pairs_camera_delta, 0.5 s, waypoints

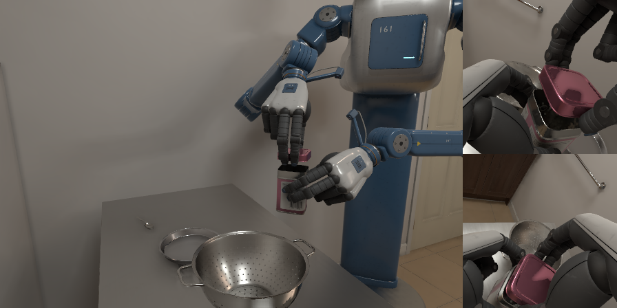R 160 -1 767, 1 97 23, -39 21 -89, 74, tips 24 15 177, 34 111 178, 10 111 178, -14 61 79, -31 60 72. L 169 87 786, -77 45 44, 39 -20 90, 67, tips 23 -22 177, 33 -110 177, 9 -109 178, -14 -60 79, -31 -59 72. Camera 1324, -1 -97 -22

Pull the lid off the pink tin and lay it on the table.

R: position x=-42 y=-11 z=+51 rotation rx=+0.0 ry=+0.0 rz=+0.0 grip=-15 thumb thumb_x=+4 thumb_y=+57 thumb_z=-15 index index_x=-2 index_y=-29 index_z=-6 middle middle_x=-2 middle_y=-29 middle_z=-8 ring ring_x=+0 ring_y=+0 ring_z=+0 little little_x=+1 little_y=+0 little_z=+0 | L: position x=+0 y=+0 z=+0 rotation rx=+0.0 ry=+0.0 rz=+0.1 grip=-15 thumb thumb_x=+3 thumb_y=-56 thumb_z=-18 index index_x=-1 index_y=+24 index_z=-4 middle middle_x=-2 middle_y=+34 middle_z=-12 ring ring_x=+0 ring_y=+0 ring_z=+0 little little_x=+1 little_y=+0 little_z=+0
